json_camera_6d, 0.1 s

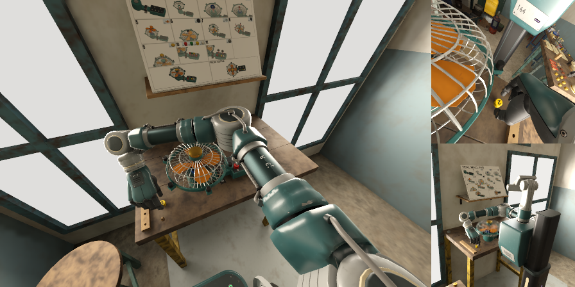R -186 191 485, 17 71 69, 36 60 -71, 19, tips 15 23 125, 15 71 126, 6 43 74, -10 40 66, -22 39 59. Base. Head -21 43. Camera 491, -2 -75 -66
{"arm": {"position": [-0.186, 0.191, 0.485], "rotation": [0.917, -0.368, 0.153, 0.360, 0.603, -0.711], "gripper": 0.019, "thumb": [0.015, 0.023, 0.125], "index": [0.015, 0.071, 0.126], "middle": [0.006, 0.043, 0.074], "ring": [-0.010, 0.040, 0.066], "little": [-0.022, 0.039, 0.059]}, "base": [0.000, 0.000, 0.000], "head": [-0.364, 0.759]}

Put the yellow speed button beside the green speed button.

{"arm": {"position": [-0.186, 0.199, 0.490], "rotation": [0.915, -0.375, 0.149, 0.363, 0.605, -0.708], "gripper": 0.017, "thumb": [0.015, 0.025, 0.125], "index": [0.015, 0.069, 0.126], "middle": [0.007, 0.044, 0.074], "ring": [-0.010, 0.040, 0.066], "little": [-0.021, 0.039, 0.059]}, "base": [0.000, 0.000, 0.000], "head": [-0.364, 0.759]}
